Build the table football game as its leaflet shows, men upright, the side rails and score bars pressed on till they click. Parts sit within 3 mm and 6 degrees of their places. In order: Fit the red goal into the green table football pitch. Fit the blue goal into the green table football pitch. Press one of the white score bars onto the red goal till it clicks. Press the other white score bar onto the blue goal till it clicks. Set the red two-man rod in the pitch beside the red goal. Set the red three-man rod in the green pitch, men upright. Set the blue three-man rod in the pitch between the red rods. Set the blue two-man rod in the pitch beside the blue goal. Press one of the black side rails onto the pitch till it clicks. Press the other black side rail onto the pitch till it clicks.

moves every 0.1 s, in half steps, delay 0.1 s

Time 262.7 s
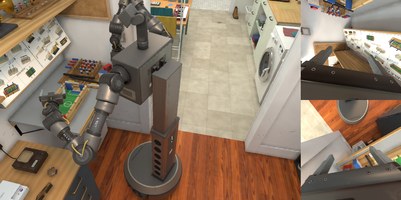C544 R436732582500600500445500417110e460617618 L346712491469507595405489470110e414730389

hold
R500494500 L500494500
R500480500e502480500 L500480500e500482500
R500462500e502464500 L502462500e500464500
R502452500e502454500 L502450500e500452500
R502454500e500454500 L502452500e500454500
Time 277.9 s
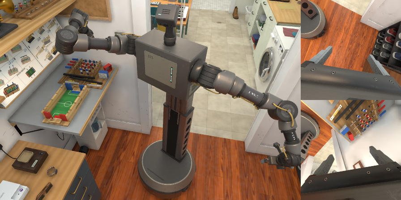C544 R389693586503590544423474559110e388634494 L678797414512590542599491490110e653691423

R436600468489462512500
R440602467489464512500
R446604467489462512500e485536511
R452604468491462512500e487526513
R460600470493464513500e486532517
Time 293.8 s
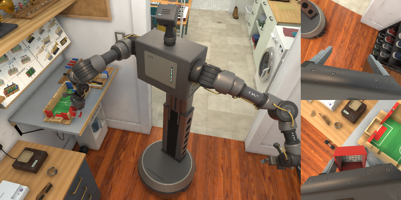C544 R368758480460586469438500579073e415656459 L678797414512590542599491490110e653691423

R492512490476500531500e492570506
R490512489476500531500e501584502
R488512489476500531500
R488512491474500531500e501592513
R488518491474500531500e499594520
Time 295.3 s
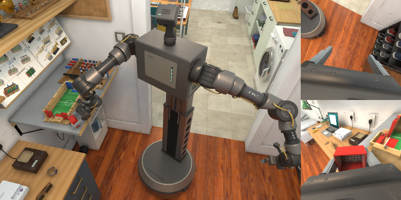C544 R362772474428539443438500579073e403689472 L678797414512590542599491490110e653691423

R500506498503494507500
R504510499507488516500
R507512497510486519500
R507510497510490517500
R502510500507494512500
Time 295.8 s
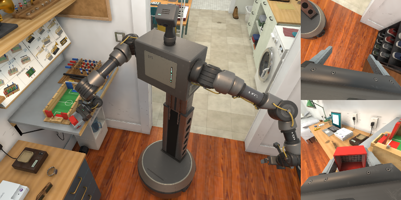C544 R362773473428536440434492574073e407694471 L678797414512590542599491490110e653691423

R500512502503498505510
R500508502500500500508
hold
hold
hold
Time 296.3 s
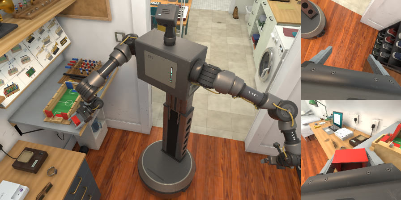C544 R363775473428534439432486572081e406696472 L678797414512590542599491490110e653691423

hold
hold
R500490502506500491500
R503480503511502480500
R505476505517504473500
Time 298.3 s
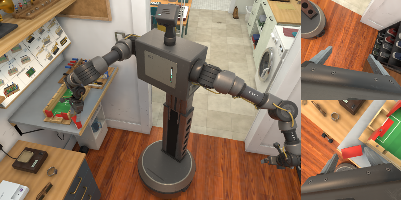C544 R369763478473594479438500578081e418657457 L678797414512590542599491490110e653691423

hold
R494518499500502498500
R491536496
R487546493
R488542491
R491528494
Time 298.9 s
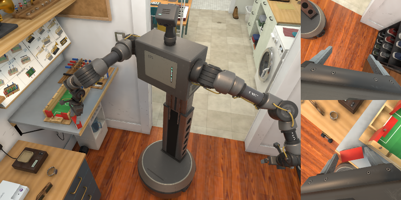C544 R368768477474594479439500579081e417662457 L678797414512590542599491490110e653691423

R497514497
hold
hold
R501500502500500500483
hold
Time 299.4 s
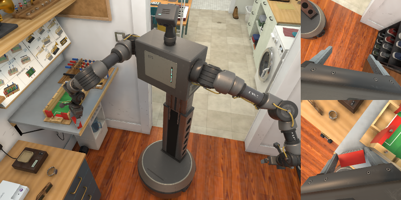C544 R367772477473594479439500579081e417665457 L678797414512590542599491490110e653691423

R500500500
hold
hold
hold
hold
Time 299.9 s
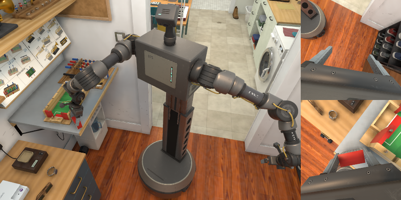C544 R367772477473594479439500579069e417665457 L678797414512590542599491490110e653691423

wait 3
R500478502
R500452502
R496422501500496500500
R491406502500490500500e498422508
R479410503500478500500e480424522
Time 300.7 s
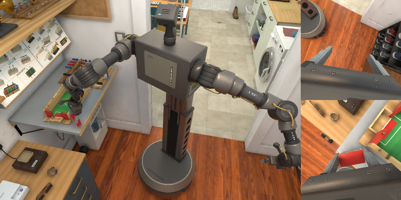C544 R367764477474594479438500579069e418658457 L678797414512590542599491490110e653691423

R467428509500468500500e465440533
R452452513500462500500e446464547
R439468516500462500500
R432484517500462500500
R430492516498462500500
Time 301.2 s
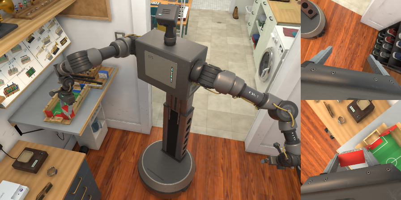C544 R358747479480594473420500560069e408645466 L678797414512590542599491490110e653691423

R432498517498462500500
R432502519500462500500
R431506521500462500500
R432512519500464500500
R447522514498476501500
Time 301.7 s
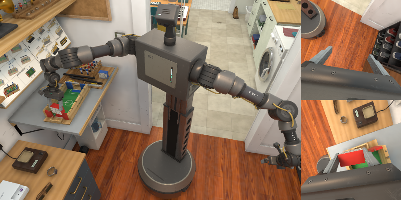C544 R340747483491594468404500529069e392650481 L678797414512590542599491490110e653691423

R465528508498488501500
R485522503
R496510499
hold
hold
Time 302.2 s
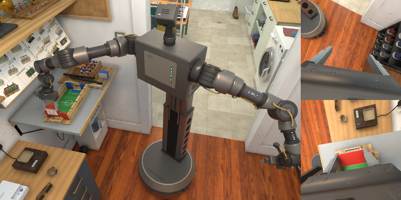C544 R332752485494594466402500518069e385657491 L678797414512590542599491490110e653691423

hold
hold
R499498504503500507500
R501496506503500515500
R503496503504500519500
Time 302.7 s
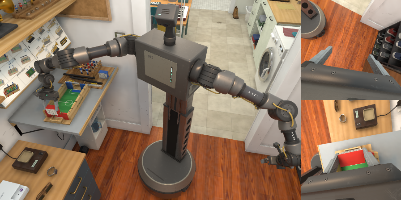C544 R332752486493594466402499518069e386657490 L678797414512590542599491490110e653691423

R504500501504500517500
R502508499
R502514500501500504500
R504514501
R508510500500500500500
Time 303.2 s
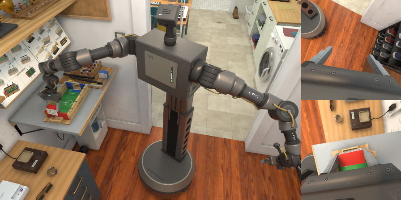C544 R333753486482593469402487518069e390657483 L678797414512590542599491490110e653691423

R506506499499500496500
R502506500498500491500
R498512500498500489500
R498516501497500487500
R496520501495500486500
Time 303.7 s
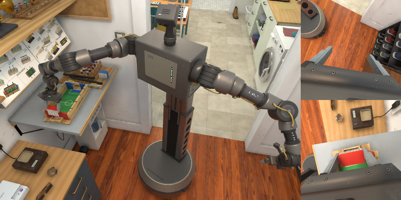C544 R333755486486594468402491518069e389659485 L678797414512590542599491490110e653691423

R497524503493500486500
R497530505492500492500
R499534506490500498500
R500536502
R500532500
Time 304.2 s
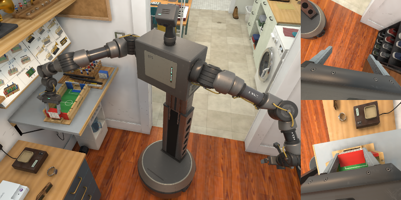C544 R332762487494592462402500518069e383665493 L678797414512590542599491490110e653691423

R499526496506500501500e501514496
R499522494510500500500e504508491
R499516494509500498500
R500510498
hold
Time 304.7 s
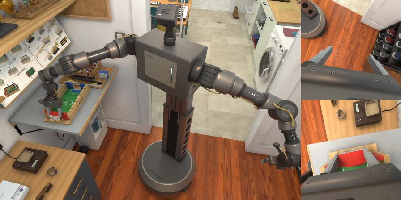C544 R332768486494594466402500518069e383669493 L678797414512590542599491490110e653691423

hold
R500500500
hold
hold
hold
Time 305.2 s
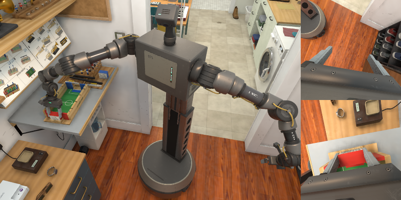C544 R332769486494594466402500518069e383670494 L678797414512590542599491490110e653691423

R500500500500500500510
hold
hold
hold
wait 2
R501476502
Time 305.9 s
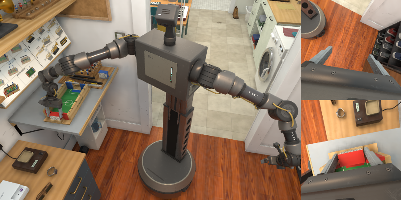C544 R332769486494594466402500518079e383670494 L678797414512590542599491490110e653691423

R503448505
R507420516505500505503
R515412534510500509500
R527422558517500514500
R538442581520502519500
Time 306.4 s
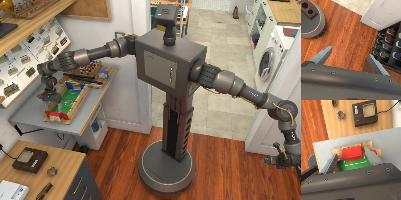C544 R333756489491595469402496518082e386659488 L678797414512590542599491490110e653691423

R545468597522504522500
R547486606522504522500e527494465
R546498608520504521500e515508479
R547500606518504519500e504512493
R549502606517506516500e492514508
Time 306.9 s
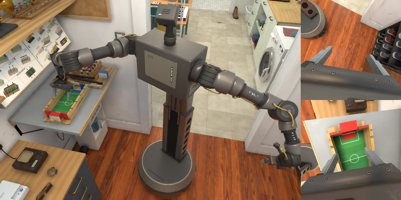C544 R344747512473595486405475518082e394653478 L678797414512590542599491490110e653691423

R551500605515506514500
R553502605514506510500
R554500603513506505500
R553502605510506500500
R554502603510506494500
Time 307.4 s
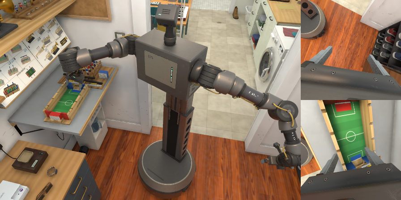C544 R357747539462592500409463519082e389657485 L678797414512590542599491490110e653691423

R556502604511506488500
R558500602510508484500
R558500602510508482500e467500580
R560502603509506478500
R560502601511504472500
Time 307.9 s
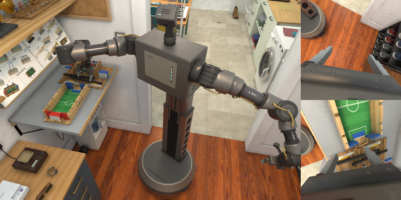C544 R371747565471595510407470521082e379657504 L678797414512590542599491490110e653691423

R560502601509504469500
R562506601510504467500
R560514601509504469500
R552532592508502475500
R543548580506502483500
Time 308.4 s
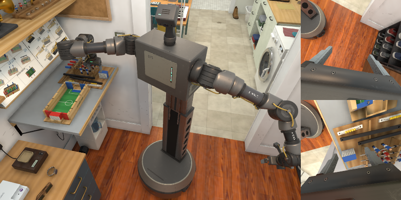C544 R387749591497598518403493522082e374663523 L678797414512590542599491490110e653691423

R528552554504500491500
R515546530
R505528512
R501510502
R500502500
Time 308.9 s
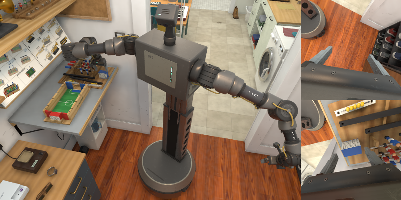C544 R394760604505598521403500523082e373673534 L678797414512590542599491490110e653691423

R500500500
hold
hold
hold
R501520504
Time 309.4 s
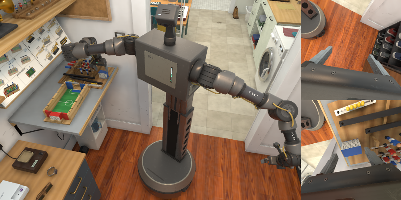C544 R394760604505598521403500523082e373673534 L678797414512590542599491490110e653691423

R502538511
R501548513
R500542510
R501528506
R501514502
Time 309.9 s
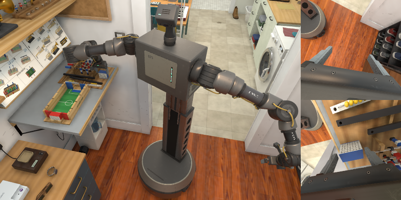C544 R394768606505598521403500523082e373678537 L678797414512590542599491490110e653691423

R502504500
hold
hold
R500500502500500500482
hold
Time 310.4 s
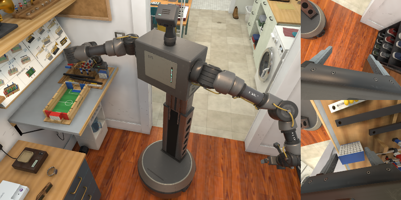C544 R394770606505598521403500523082e374680537 L678797414512590542599491490110e653691423

hold
hold
hold
hold
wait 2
R500476500
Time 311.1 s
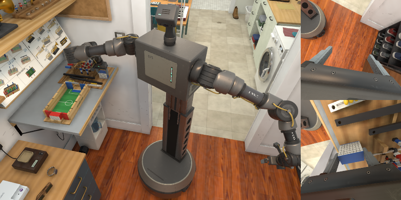C544 R394770606505598521403500523069e374680537 L678797414512590542599491490110e653691423

R499450498
R497424497500506500500
R495418495500514500500
R494432492498526500500
R490456491498534500500
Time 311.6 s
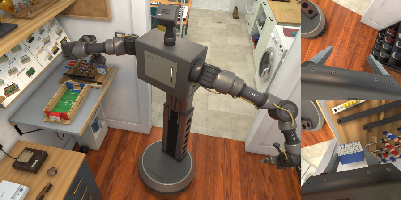C544 R393755605506598521404500529069e373672535 L678797414512590542599491490110e653691423

R487474493500538500500
R485480492500540500500
R486484490500542500500
R486486489500540500500
R487488487500540500500
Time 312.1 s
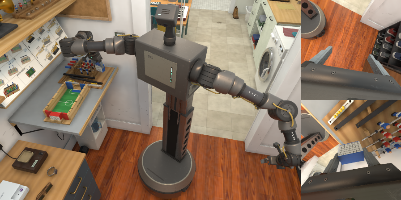C544 R390749603513598517420500560069e372665534 L678797414512590542599491490110e653691423

R483490486500540500500
R482492488500540500500
R480494487500540500500
R481496485500540500500
R481496485500540500500
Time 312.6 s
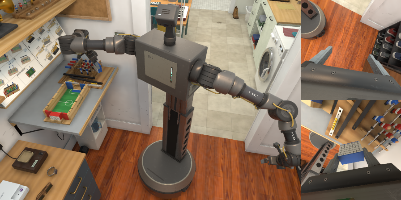C544 R386746600518598512446500584069e372660533 L678797414512590542599491490110e653691423

R481498485500540500500
R481498485500538500500
R479500485500538500500
R479500485500540500500
R481500485500540500500
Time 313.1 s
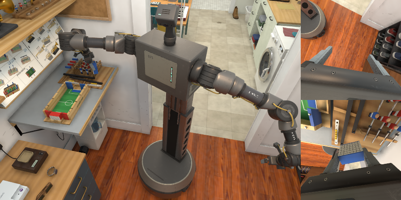C544 R381746596522598505478500597069e373656536 L678797414512590542599491490110e653691423

R481500485500540502500
R481500485500540502500
R479500485500540500500
R479500485500540500500
R479500485500540500500
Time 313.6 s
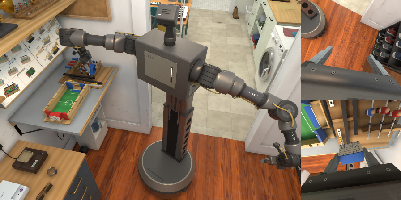C544 R375746592522598497513500599069e373651540 L678797414512590542599491490110e653691423

R479500485500540500500
R479500485500540500500
R479500485500540500500
R479500485500540500500
R479500485500540500500
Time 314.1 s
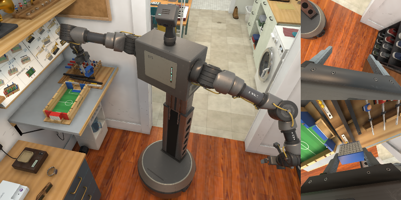C544 R370746588519598490547500588069e374647544 L678797414512590542599491490110e653691423

R479500485500540500500
R479498485500540500500
R477498484500540502500
R477500486500538502500
R477500486500538500500e507480516
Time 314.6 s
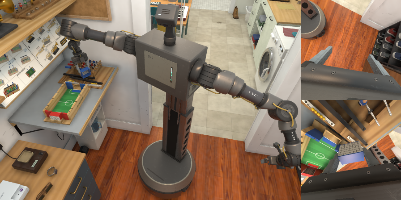C544 R365746584514598484575500566069e375643548 L678797414512590542599491490110e653691423

R478500487500540500500
R478500487500540500500
R478500487500540500500
R477500486500540500500
R477500486500540500500
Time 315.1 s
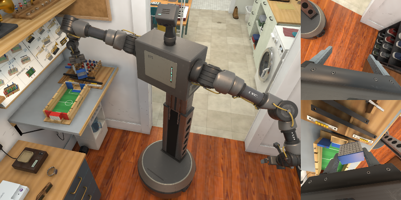C544 R359746581508598480593500536069e377639552 L678797414512590542599491490110e653691423

R477502484500540500500
R478502487500540500500
R478502487500540500500
R475504486500540500500
R471508483500538500500
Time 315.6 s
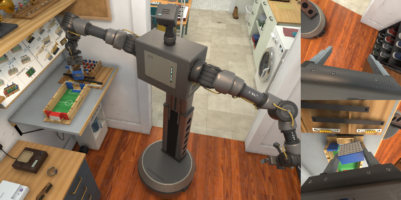C544 R353747577501598478600500501069e378636553 L678797414512590542599491490110e653691423

R473518483500528500500
R477526486500518500500
R485522492
R493512496
R500504500501500502500
